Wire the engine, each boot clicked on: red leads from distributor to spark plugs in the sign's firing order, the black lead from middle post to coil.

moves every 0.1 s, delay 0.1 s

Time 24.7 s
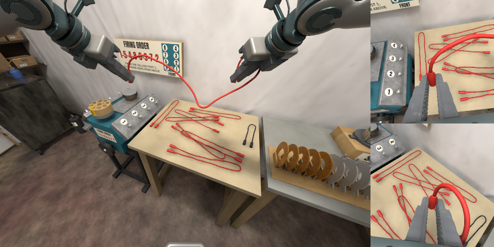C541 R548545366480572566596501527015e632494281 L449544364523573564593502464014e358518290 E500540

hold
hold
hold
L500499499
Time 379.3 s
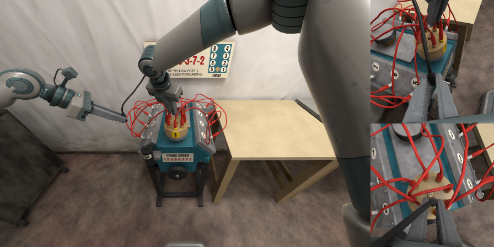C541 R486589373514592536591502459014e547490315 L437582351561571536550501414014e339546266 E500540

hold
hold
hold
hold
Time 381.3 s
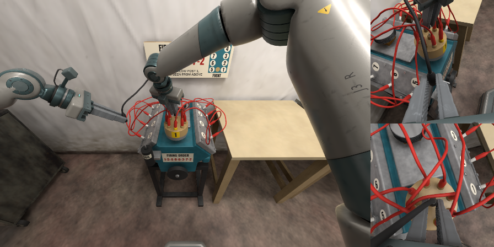C541 R487596379515592536591501459014e545496319 L437582351561571536550501414014e339546266 E500540

hold
hold
hold
hold
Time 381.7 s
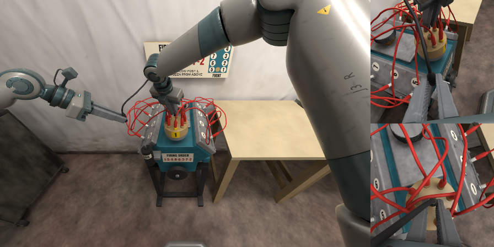C541 R487596379515592536591501459014e545496319 L437582351561571536550501414014e339546266 E500540

hold
hold
hold
R502505499e501509506
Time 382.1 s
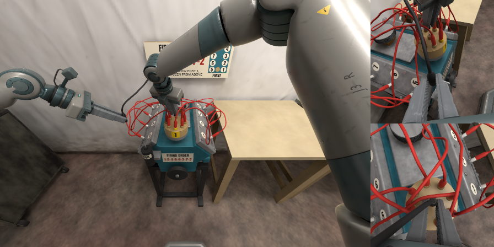C541 R487596379515592536591501459014e545496319 L437582351561571536550501414014e339546266 E500540

R502511499e504516511
R503516499500499500500e504518512
R502518499e501517511
R502518499
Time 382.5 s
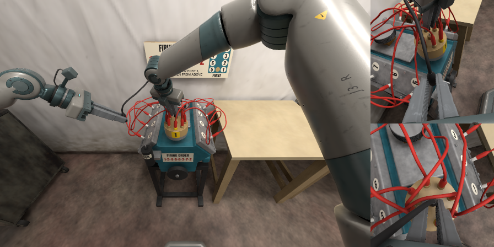C541 R487599379514592536591501459014e547499322 L437582351561571536550501414014e339546266 E500540

R501517498
R501518498499500500500
R501519498
R500522498497500501500
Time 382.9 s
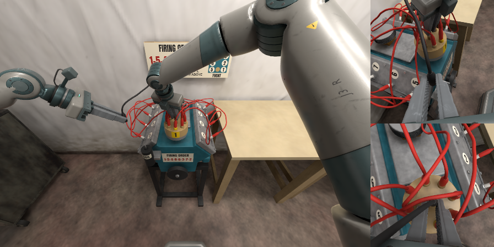C541 R487603379514592536592502460014e547501323 L437582352561571536550501414014e339546266 E500540

R500528496496500502500
R500529496495500502500
R500528496
R500517497497500500500
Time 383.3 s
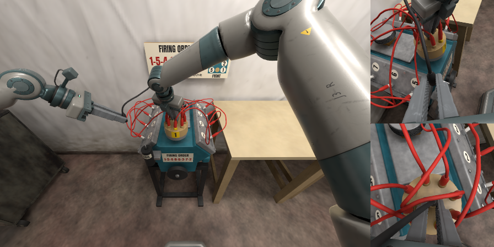C540 R487605381513593535591502459015e546504326 L437582352561571536550501414014e339547267 E500540

R501507498499500499500e496502500
R501502498500500499500e495498498
R501498498
R501497498
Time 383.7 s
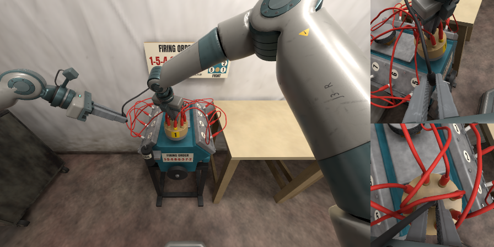C541 R487605380514593535591501459014e546503324 L437582352561571536550500414014e339547266 E500540

hold
hold
hold
hold
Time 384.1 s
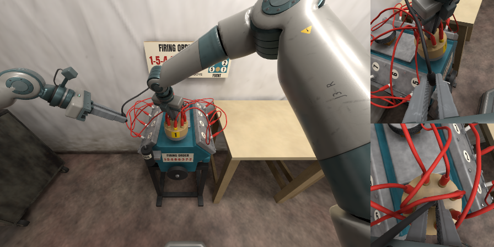C541 R487605379514593535591501459014e546503323 L437582351561571536550501414014e339546265 E500540

R501498498
hold
hold
R501498498500500500500
R501499498500500500511
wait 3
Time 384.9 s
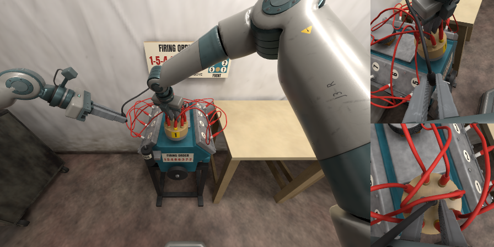C541 R487605379514593535591501459024e546503324 L437582351561571536550501414014e339546265 E500540

R501499499
R500489496501500500500 L503501498
R498476492 L505503496
R496458487 L508506494
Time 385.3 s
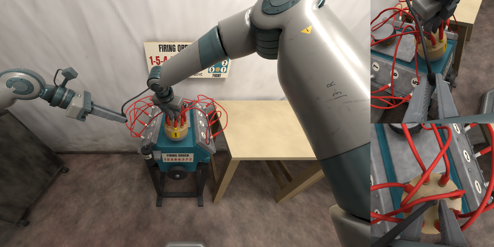C541 R487605379514593535591501460024e546502323 L437582351561571536550501414014e339546265 E500540

R494442482e502471481 L509508492
R493429479e502466477 L509510492500501500500
R494422479 L509512493
R499419482500499499500 L509514495
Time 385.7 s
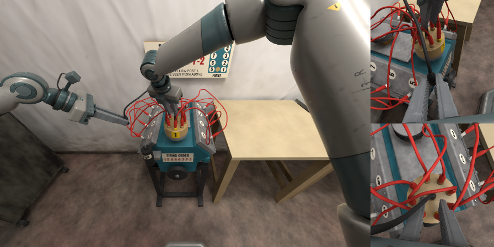C541 R485590375514592536591502460025e547494318 L439585350561571536550501414014e339547266 E500540

R506418484500498499500e514468475 L510517496
R525427485500495499500e531469475 L511520497
R545439485501491499500e551472476 L511521497
R565458486502488499500e571480478 L511524498
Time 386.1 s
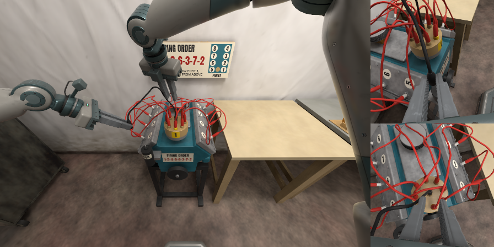C541 R488563369514592537593501462025e557481308 L442591349561571535550500413014e340549267 E500540

R576475488502485499500e583489480 L512525499
R582488490502485499500e589498481 L512526500
R584495491502484499500e591505480 L510525501
R585498491502484499500e592512477 L508524501
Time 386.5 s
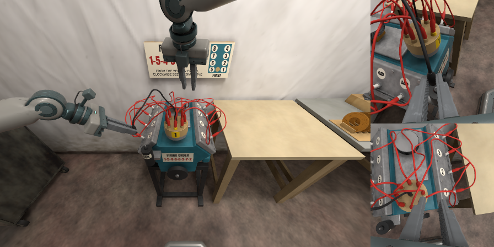C541 R510554366509591541597501477025e584478301 L445599349561571535550500413014e340551270 E500540

R585499490502484499500e592519473 L507521501
R585499489502484499500e590525470 L507519501
R585499490502484499500e588532466 L507518501
R585499490503484499500e585537462 L506517501
